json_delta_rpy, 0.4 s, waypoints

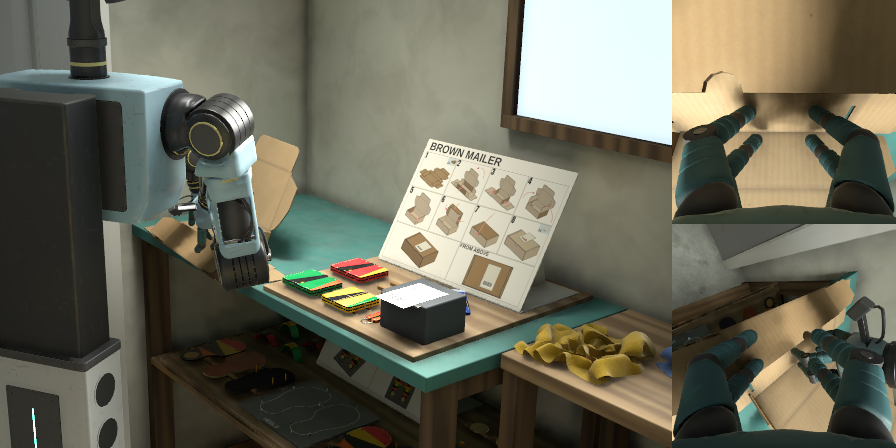R 495 36 922, 50 44 -75, 55 50 67, 55, tips 18 -35 131, 19 36 131, -19 36 131, -19 -32 131. L 633 65 874, 26 -20 -94, 61 79 0, 54, tips 19 33 131, 19 -37 131, -19 -33 131, -19 33 131. Base. Camera -1336 -968 1561, 90 34 -28, 35 -94 2

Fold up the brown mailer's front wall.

{"right": {"position": {"x": -47.1, "y": 7.7, "z": 1.0}, "rotation": {"roll": 4.2, "pitch": -4.1, "yaw": 0.1}, "thumb": {"thumb_x": 0.0, "thumb_y": 0.2, "thumb_z": 0.0}, "index": {"index_x": 0.0, "index_y": 0.1, "index_z": 0.0}, "middle": {"middle_x": 0.0, "middle_y": 0.1, "middle_z": 0.0}, "ring": {"ring_x": 0.0, "ring_y": -37.8, "ring_z": -5.4}}, "left": {"position": {"x": 0.1, "y": 0.3, "z": -14.0}, "rotation": {"roll": -0.2, "pitch": -0.1, "yaw": 0.2}, "grip": 0.65, "thumb": {"thumb_x": 0.8, "thumb_y": 6.0, "thumb_z": 0.4}, "index": {"index_x": 0.0, "index_y": -11.3, "index_z": 1.2}, "middle": {"middle_x": 0.0, "middle_y": -0.3, "middle_z": 0.3}, "ring": {"ring_x": 0.0, "ring_y": 0.3, "ring_z": 0.3}}, "base": {"forward": 0.1, "left": -0.1, "turn_left": 0.0}}
